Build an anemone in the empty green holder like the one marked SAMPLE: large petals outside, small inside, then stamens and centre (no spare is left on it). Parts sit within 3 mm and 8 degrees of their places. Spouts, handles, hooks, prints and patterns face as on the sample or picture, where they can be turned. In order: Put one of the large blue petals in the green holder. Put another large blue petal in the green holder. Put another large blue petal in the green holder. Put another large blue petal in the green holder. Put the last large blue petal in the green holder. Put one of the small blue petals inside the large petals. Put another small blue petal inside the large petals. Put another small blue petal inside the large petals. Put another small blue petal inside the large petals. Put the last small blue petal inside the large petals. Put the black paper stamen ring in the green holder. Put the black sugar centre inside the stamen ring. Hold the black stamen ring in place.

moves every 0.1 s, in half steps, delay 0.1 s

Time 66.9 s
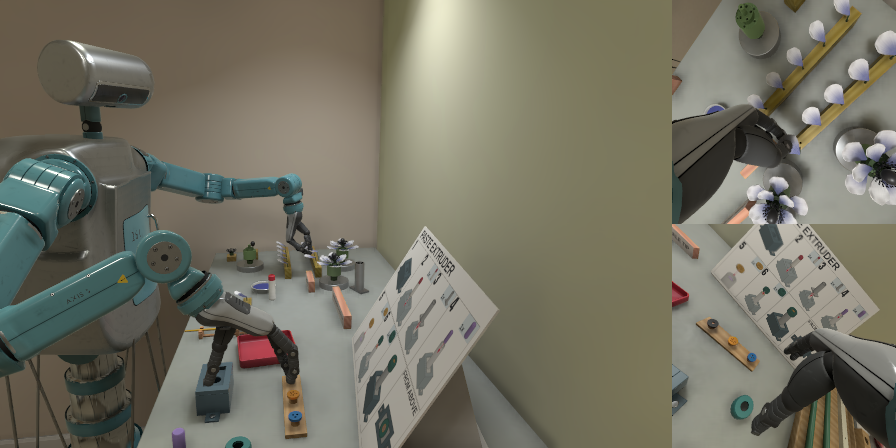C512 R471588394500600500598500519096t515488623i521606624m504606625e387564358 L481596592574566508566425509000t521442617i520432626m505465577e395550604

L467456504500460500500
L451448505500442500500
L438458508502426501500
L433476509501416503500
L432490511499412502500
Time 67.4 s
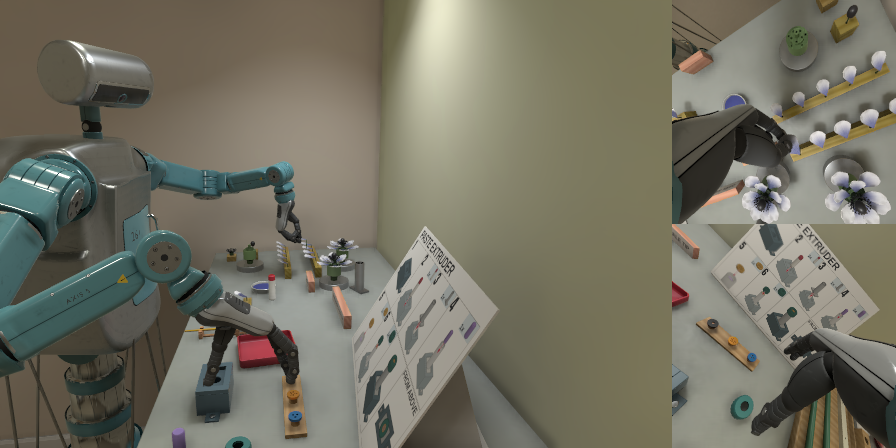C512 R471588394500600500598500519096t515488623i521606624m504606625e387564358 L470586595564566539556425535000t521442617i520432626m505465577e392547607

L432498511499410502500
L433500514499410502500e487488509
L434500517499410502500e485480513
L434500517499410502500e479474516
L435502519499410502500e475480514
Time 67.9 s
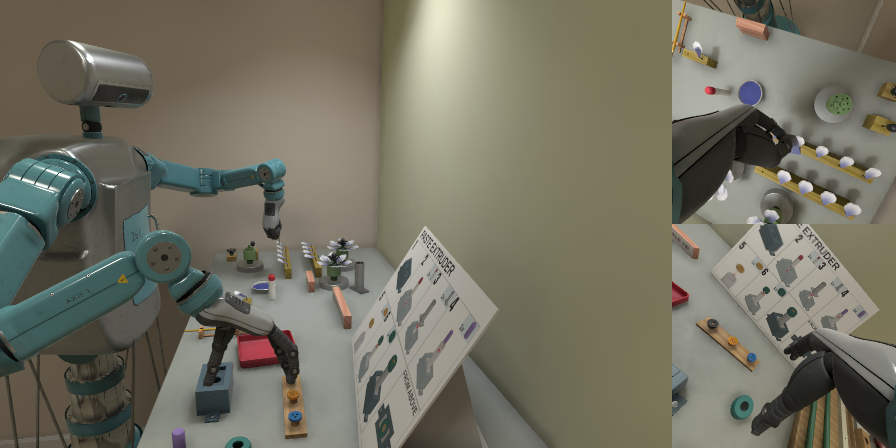C512 R471588394500600500598500519096t515488623i521606624m504606625e387564358 L450584600515567573513426566000t521442617i520432626m505465577e388545609

L438500521499416502500
L442504518497424501500
L455512514497442501500
L471524510499460502500
L487526505499478502500
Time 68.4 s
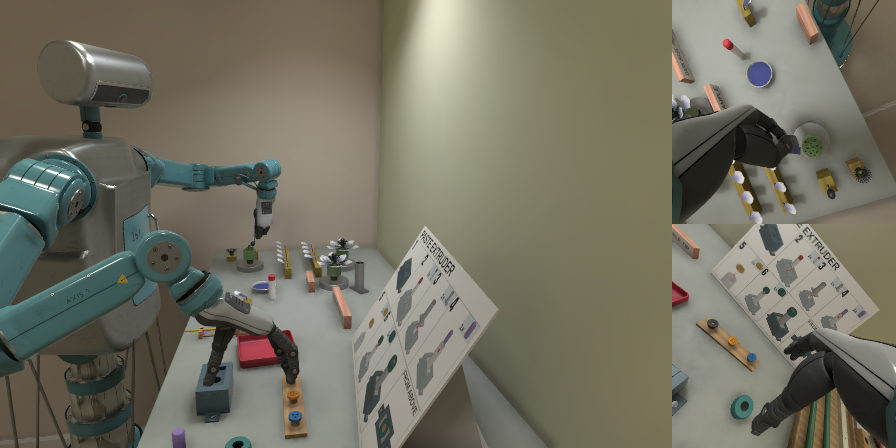C512 R471588394500600500598500519096t515488623i521606624m504606625e387564358 L432585604463568564468426560000t521442617i520432626m505465577e380542613

L496524500
L500514500
hold
hold
L500500500
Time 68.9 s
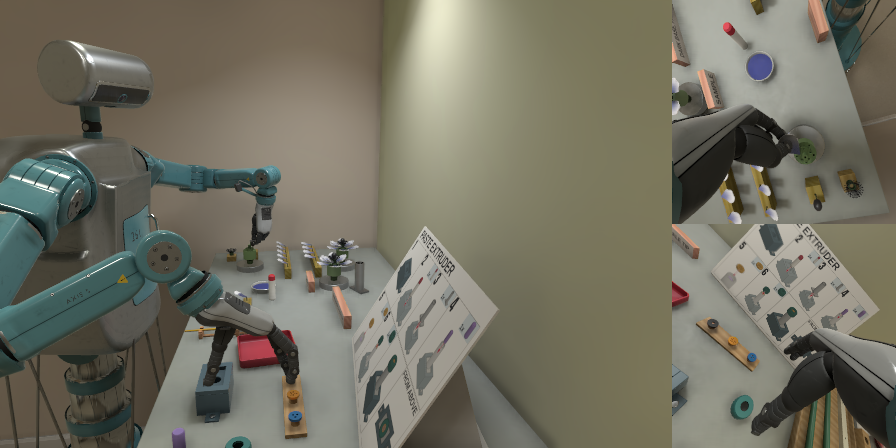C512 R471588394500600500598500519096t515488623i521606624m504606625e387564358 L430590604456568559463426556000t521442617i520432626m505465577e378543613

L500500500501500498500
L502502501
L504506502
L504508502500502500500
L502508501
L500508500
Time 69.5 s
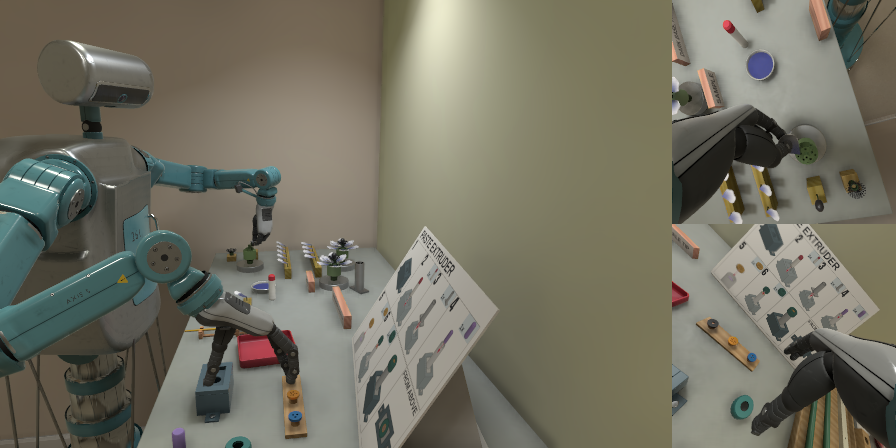C512 R471588394500600500598500519096t515488623i521606624m504606625e387564358 L431591605457568560462426556000t521442617i520432626m505465577e378543613

L500508500
L500514500
L500520500
L500524500
L500522500
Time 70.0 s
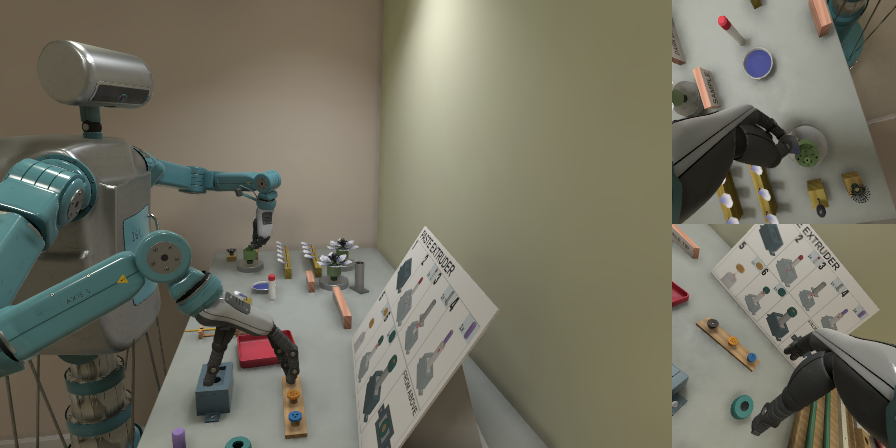C512 R471588394500600500598500519096t515488623i521606624m504606625e387564358 L431595605457568560463426556000t521442617i520432626m505465577e378544613

L501518498
L500512500
hold
hold
hold
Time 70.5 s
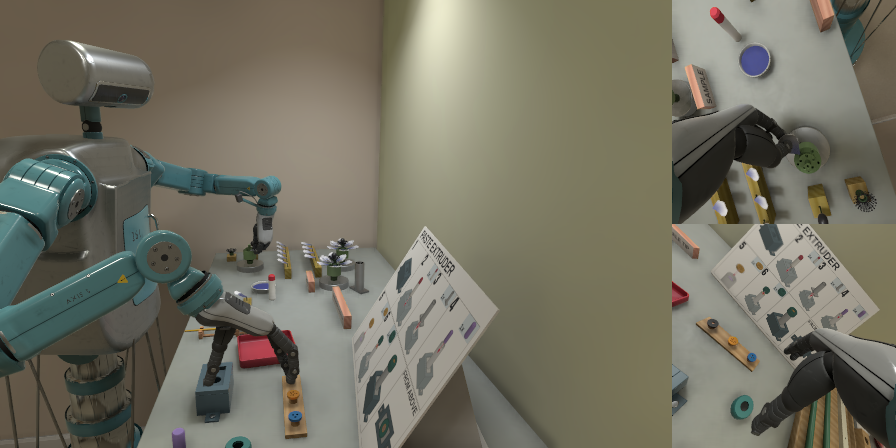C512 R471588394500600500598500519096t515488623i521606624m504606625e387564358 L431599605457568560463426556000t521442617i520432626m505465577e378546612

Lt500509504i500496500
Lt500512506i499497500
Lt501513506
Lt499508503i500496500
Lt499501500
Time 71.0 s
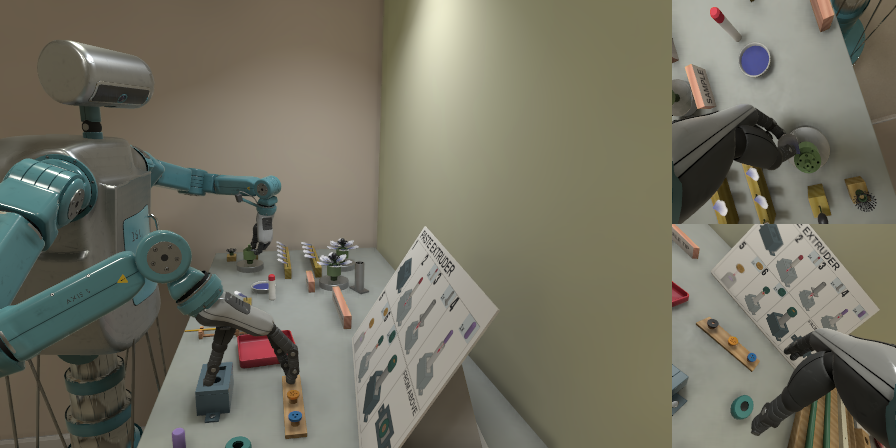C512 R471588394500600500598500519096t515488623i521606624m504606625e387564358 L431599605457568560463426556000t521452622i520429625m505465577e378546612

Lt498498499i501496500
Lt499497499i501497500
Lt499498499
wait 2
L505500494
L508498488
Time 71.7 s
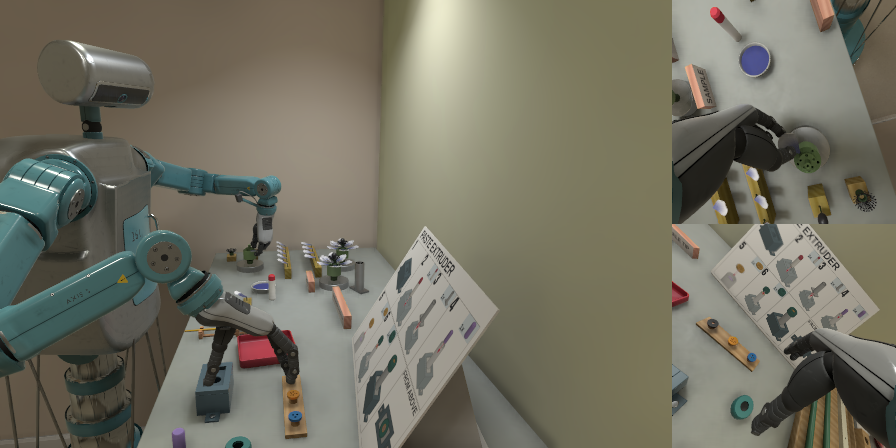C512 R471588394500600500598500519096t515488623i521606624m504606625e387564358 L431599605457568560462426556000t520452621i521424626m505465577e378546612

L514494480
L517488475
L514476480
L510464489500502500500
L510468494500510500500
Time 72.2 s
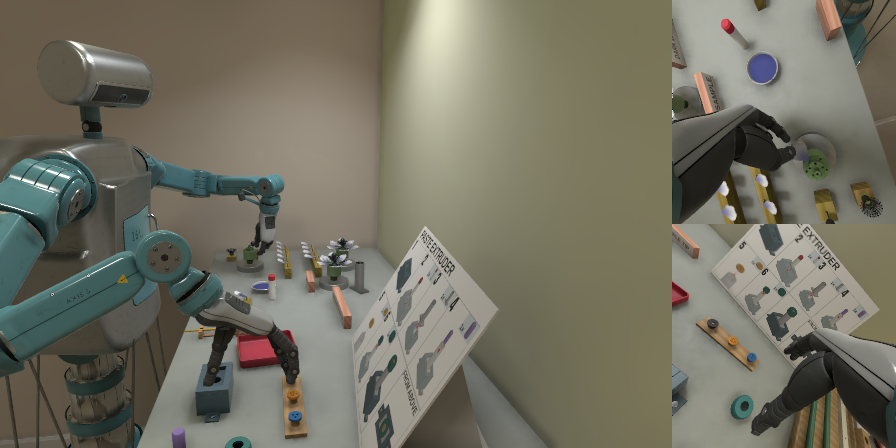C512 R471588394500600500598500519096t515488623i521606624m504606625e387564358 L434596600457568560463426556000t520452621i521424626m505465577e382547611

L514478498500524500500
L524488501500546500500
L534490503501564498500
L542494505503578499500
L546498507503588499500
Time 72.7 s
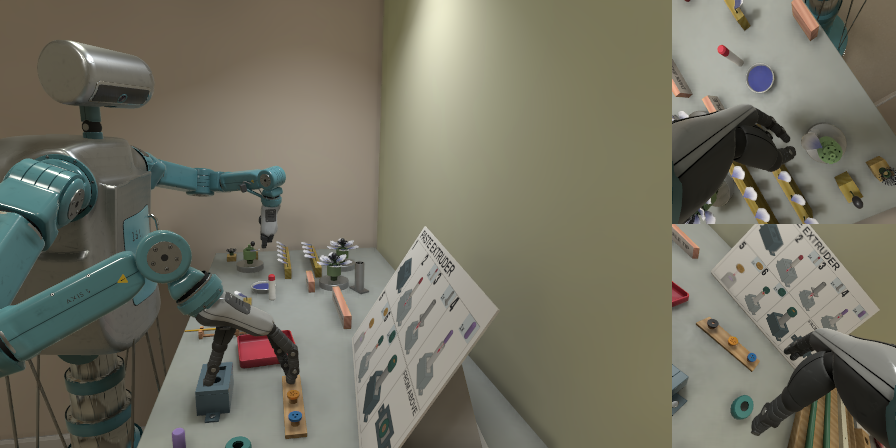C512 R471588394500600500598500519096t515488623i521606624m504606625e387564358 L441590600479568570481426565000t520452621i521424626m505465577e385545610

L548500510501592498500
L547500512501592498500
L547502512501592498500
L548500515501592498500
L549500518501592498500
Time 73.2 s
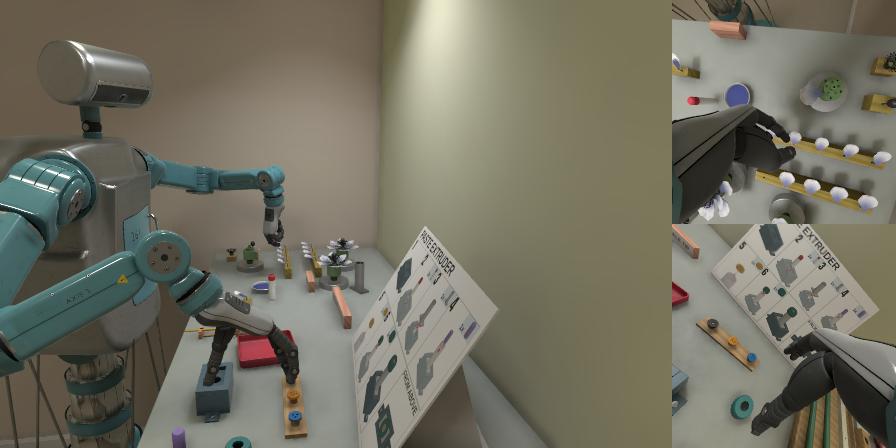C512 R471588394500600500598500519096t515488623i521606624m504606625e387564358 L456590602539567563535426557000t520452621i521424626m505465577e384544611

L552504517501592498500
L548520515499582497500
L540538513499568497500e503502499
L527550509500548500500
L517552506500530500500
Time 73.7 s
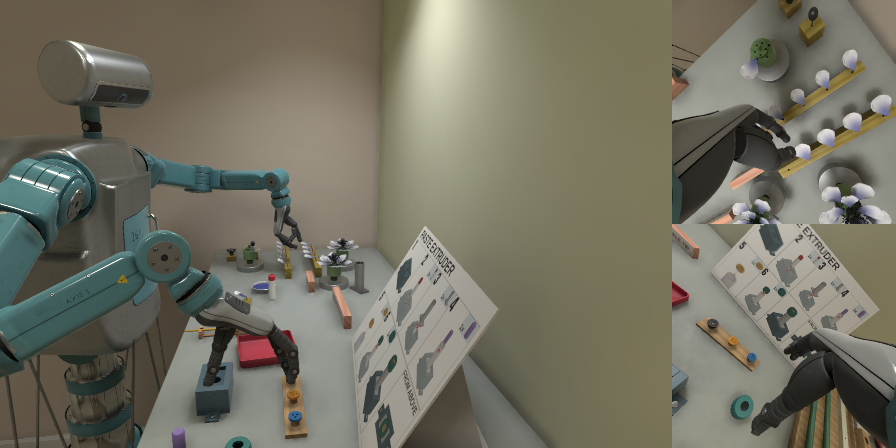C512 R471588394500600500598500519096t515488623i521606624m504606625e387564358 L470594605573566518563425518000t520452621i521424626m505465577e383543611

L513544502
L513530502501504498500
L519518503
L523512503
L523506503
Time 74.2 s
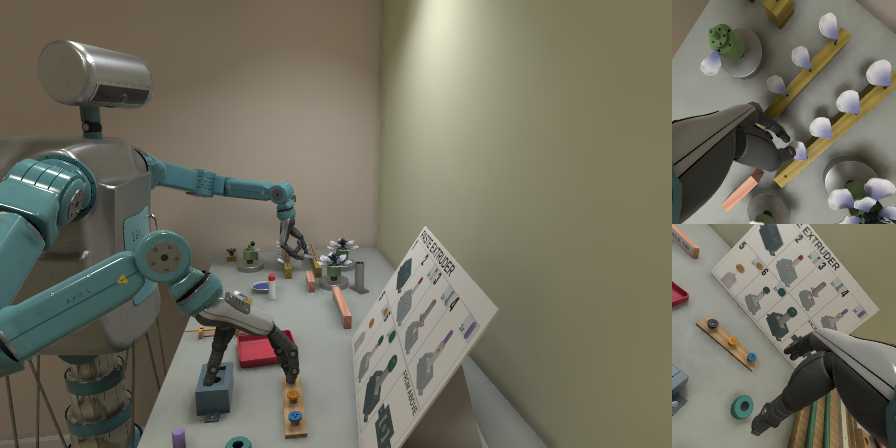C512 R471588394500600500598500519096t515488623i521606624m504606625e387564358 L474604605575566508565424509000t520452621i521424626m505465577e386547609

L519502503
L511500501
hold
hold
hold
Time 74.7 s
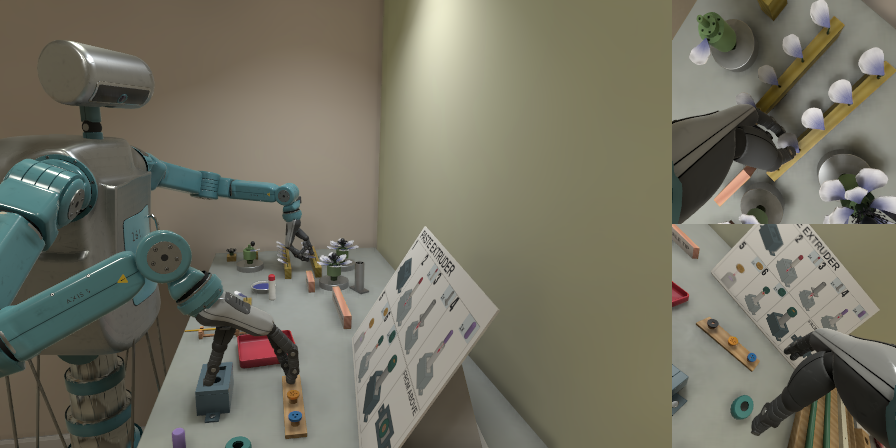C512 R471588394500600500598500519096t515488623i521606624m504606625e387564358 L479605606575565508565424509000t520452621i521424626m505465577e390548608

Lt502490494i500504500
Lt502490494
Lt501491495i500504500
Li500504500
Li500504500
Lt500498499i500504500
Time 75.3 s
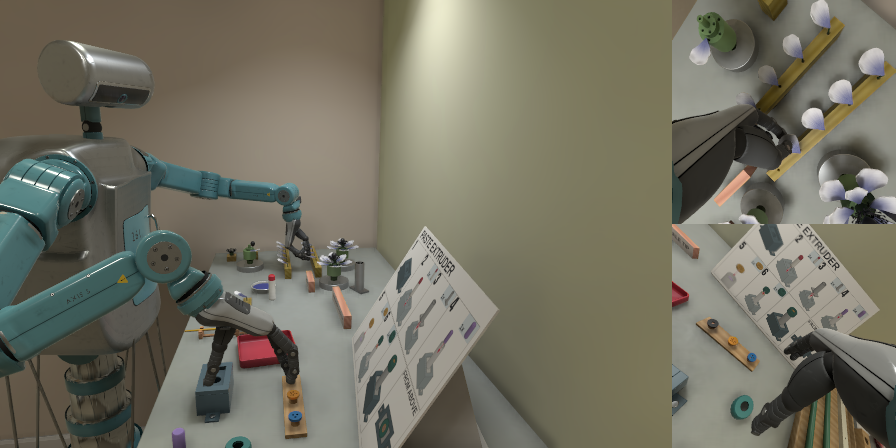C512 R471588394500600500598500519096t515488623i521606624m504606625e387564358 L478605606575565508565424509000t521443616i521429626m505465577e390548608

hold
Li500504499
Lt500497499i500505499
Lt500496499i500506499
hold
hold
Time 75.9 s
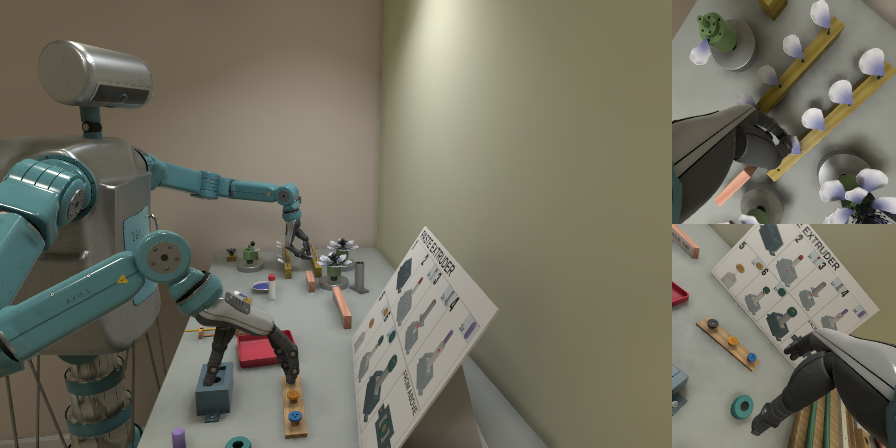C512 R471588394500600500598500519096t515488623i521606624m504606625e387564358 L478605606575566508565424509000t522442617i521432626m505465577e390548608

L500496500t500497499
L500490500
L500476500
L500464500
L502462501
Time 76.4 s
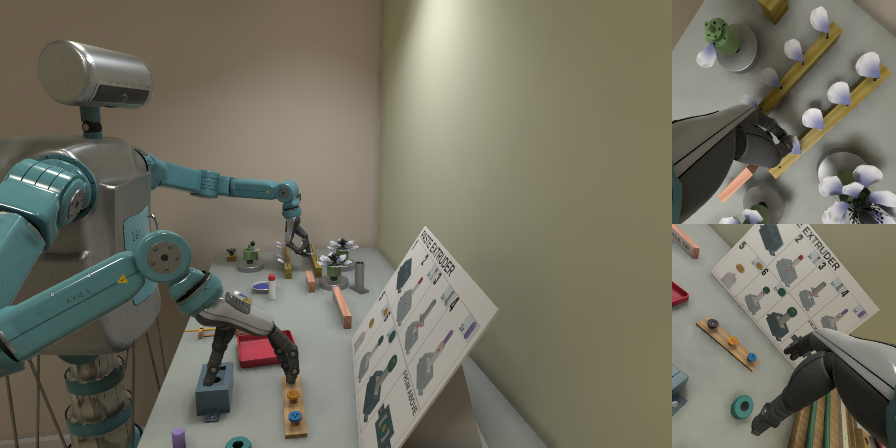C512 R471588394500600500598500519096t515488623i521606624m504606625e387564358 L478601606575565508565424509000t522442617i521432626m505465577e390547608

L502466501
L500480500
L500492500
hold
hold
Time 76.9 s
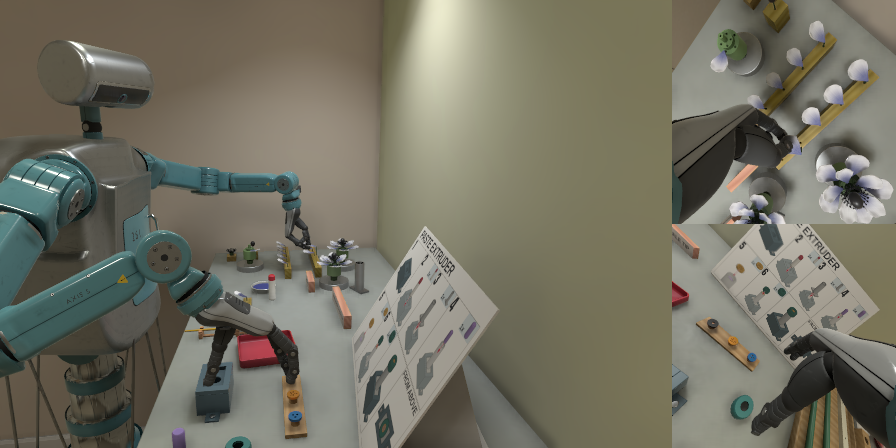C512 R471588394500600500598500519096t515488623i521606624m504606625e387564358 L478595606575565508565424509000t522442617i521433626m505465577e390544609

L487490498500494500500
L470476497500488500500
L443458494501478503500
L418448491501468503500
L394456488501460503500
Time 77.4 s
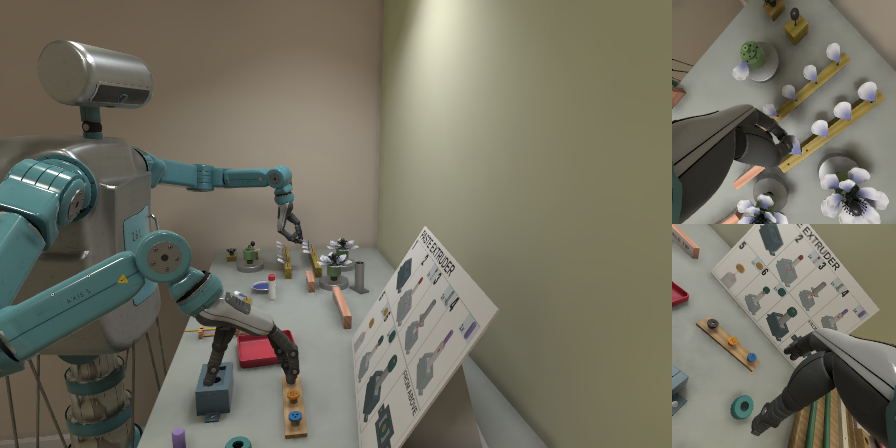C512 R471588394500600500598500519096t515488623i521606624m504606625e387564358 L470589605573566518564425517000t522442617i521433626m505465577e385542611

L379472487501454503500
L375488487501450503500
L377496486501450503500
L384502487500454504500
L396504489498458504500
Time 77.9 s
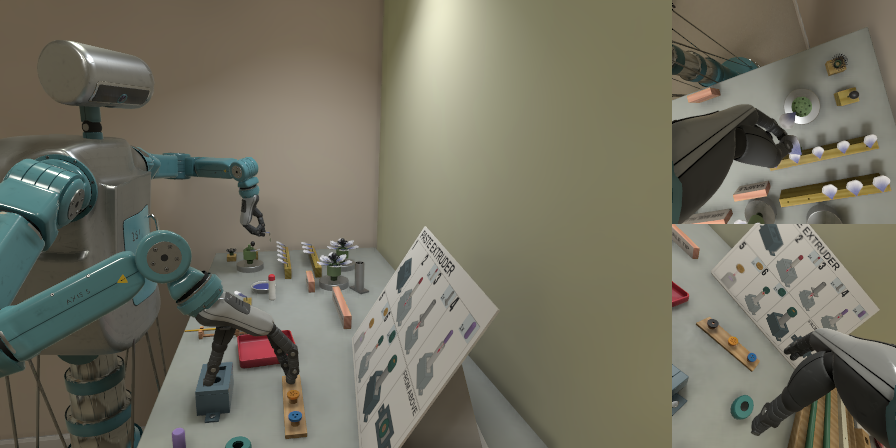C512 R471588394500600500598500519096t515488623i521606624m504606625e387564358 L437583603558566547552425541000t522442617i521433626m505465577e363533617

L419514492498468504500
L446526496499478502500
L474528498499488502500
L491522500
L498514499
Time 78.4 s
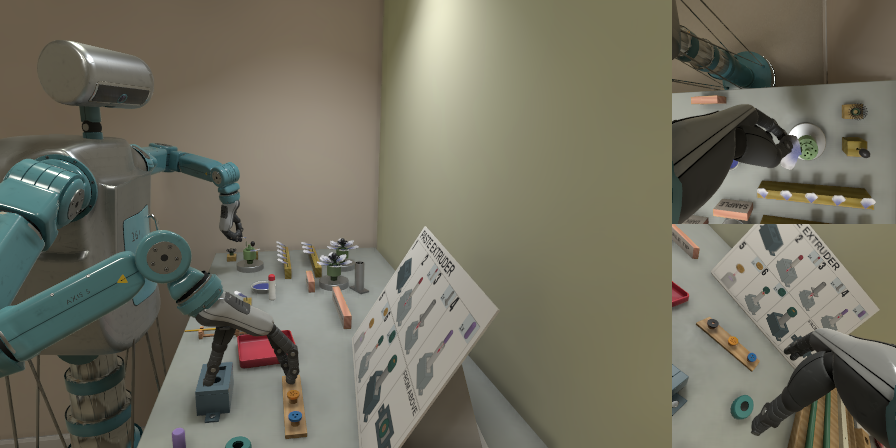C512 R471588394500600500598500519096t515488623i521606624m504606625e387564358 L421588602545567558543426552000t522442617i521433626m505465577e352525616

hold
hold
hold
L500504500
L497508501
L497508501
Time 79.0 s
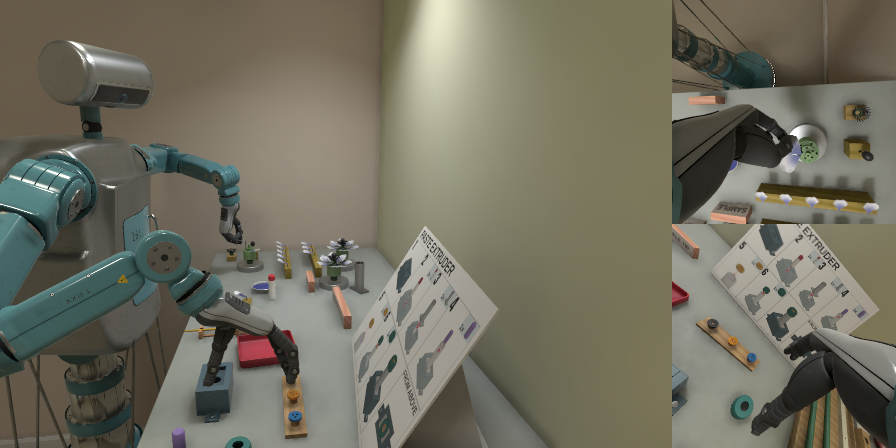C512 R471588394500600500598500519096t515488623i521606624m504606625e387564358 L421590602545568558544426552000t522442617i521433626m505465577e352526616

L500508500
L503508499
L502508501
L500514500
L498520499
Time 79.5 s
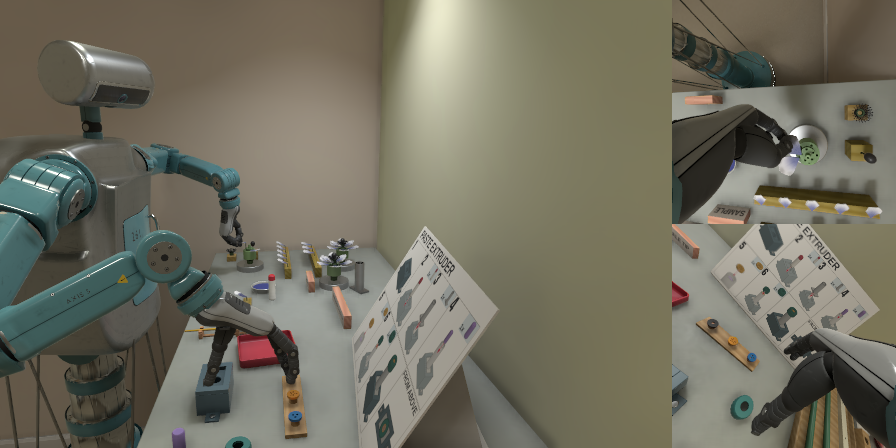C512 R471588394500600500598500519096t515488623i521606624m504606625e387564358 L421592602545568558544426552000t522442617i521433626m505465577e352526617

L498522499
L498522499
L500518500
L500512500
L500506500
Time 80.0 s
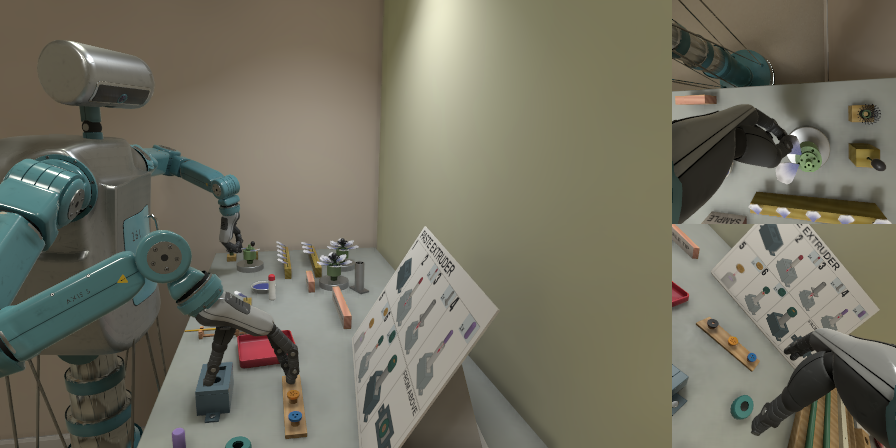C512 R471588394500600500598500519096t515488623i521606624m504606625e387564358 L421598602545568558544426552000t522442617i521433626m505465577e353528617

hold
hold
Lt499509504i500496500
Lt499512506i499497500
Lt500512505
Lt499508503i500497499
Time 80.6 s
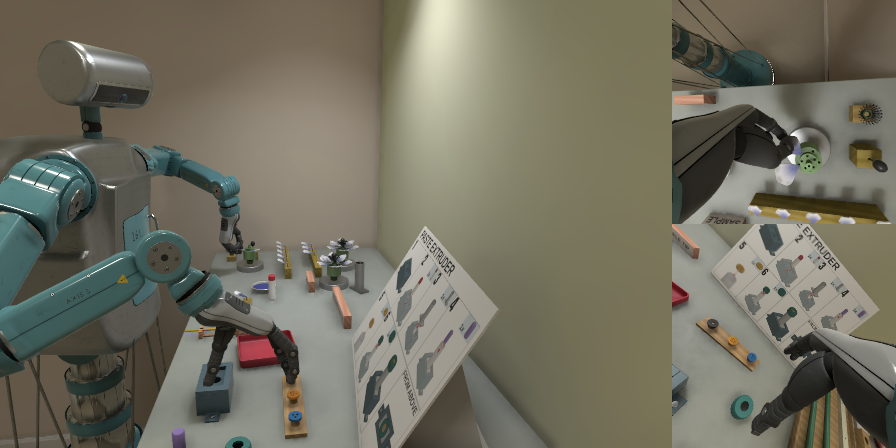C512 R471588394500600500598500519096t515488623i521606624m504606625e387564358 L421598602545568558544426552000t521448620i521430626m505465577e353528617

Lt499501500i500496500
Lt499498499i501496500
Li500496500
hold
Li500498500
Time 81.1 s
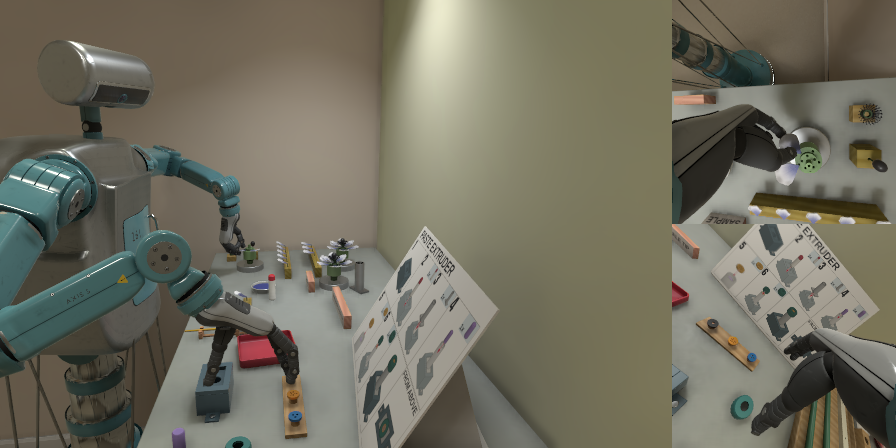C512 R471588394500600500598500519096t515488623i521606624m504606625e387564358 L421598602545568558544426552000t520453622i521426625m505465577e353528617

hold
Lt499499499
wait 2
L496500496
L492498489
L485494481
L482488478
L485474481
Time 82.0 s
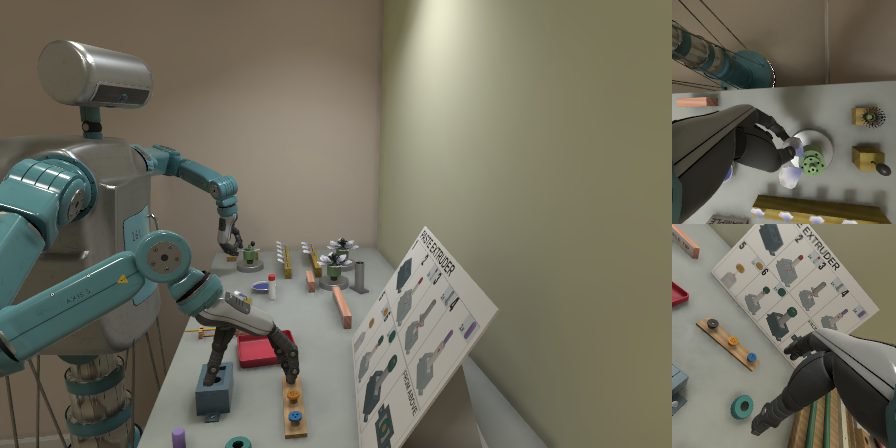C512 R471588394500600500598500519096t515488623i521606624m504606625e387564358 L419598600545568558544426552000t519451621i521424625m505465577e353527617

L492464489
L509470500498504499500
L528480511498512499500
L557488526500524500500
L582492538501536498500
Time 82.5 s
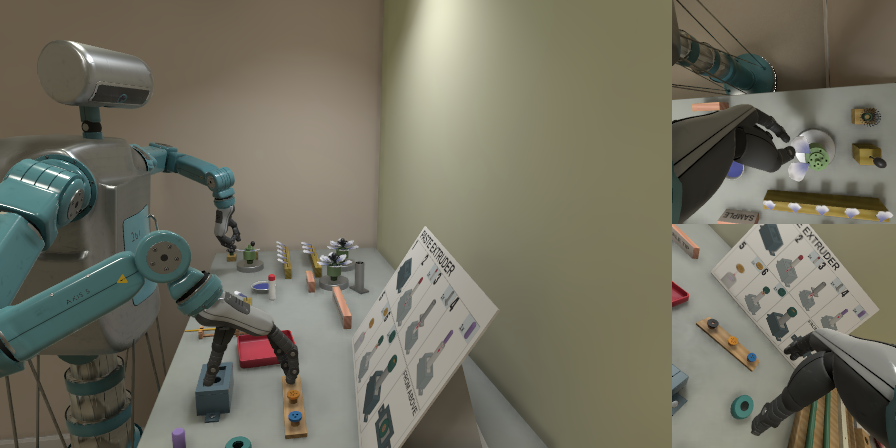C512 R471588394500600500598500519096t515488623i521606624m504606625e387564358 L420591598548568556545427551000t519451621i521424625m505465577e352526616

L603496549499544497500
L617498553499550497500
L622500556500552496500e564534496
L622504556500552496500e573530491
L609520551502546496500
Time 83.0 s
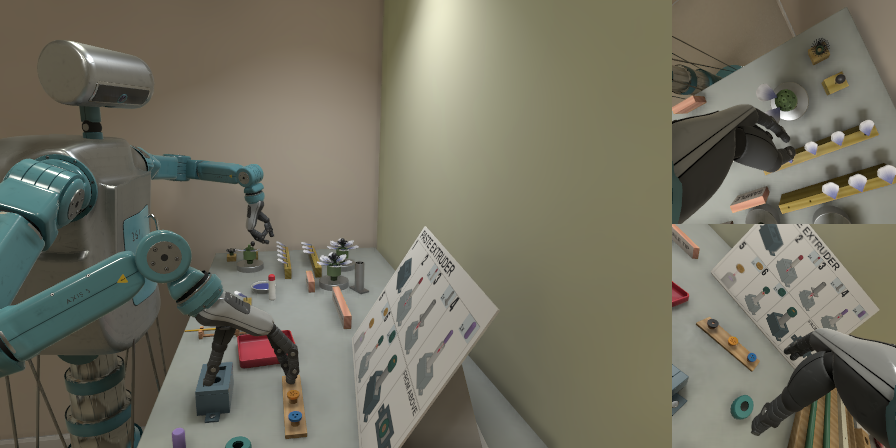C512 R471588394500600500598500519096t515488623i521606624m504606625e387564358 L448590610567567531560426530000t519451621i521424625m505465577e365534616

L591538542501540498500
L564550529501528498500
L539554517501516498500
L520546510
L513532504
